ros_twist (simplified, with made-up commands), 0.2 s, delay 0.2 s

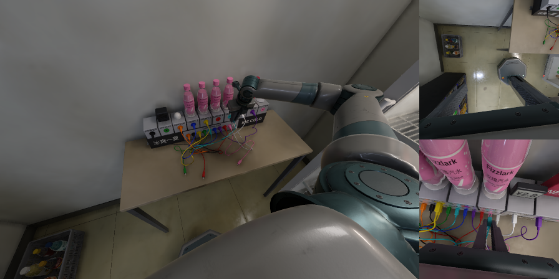R 609 -434 139, 32 -5 -95, -15 -99 0, 12. L 406 476 505, -12 -4 -99, 3 -100 3, 128. Base. Head -27 50. Camera 124 -35 684, 58 -29 -76, -45 -89 0

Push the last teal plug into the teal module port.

right_twist: {linear: {x: -0.002, y: 0.000, z: -0.001}, angular: {x: 0.00, y: 0.00, z: 0.00}}
right_gripper: {position: 0.000}
left_twist: {linear: {x: 0.000, y: 0.000, z: 0.000}, angular: {x: 0.00, y: 0.00, z: 0.00}}
left_gripper: {position: 0.128}
cmd_vel: {linear: {x: 0.000, y: 0.000}, angular: {z: 0.00}}
head: {pan: 0.00, tilt: 0.00}
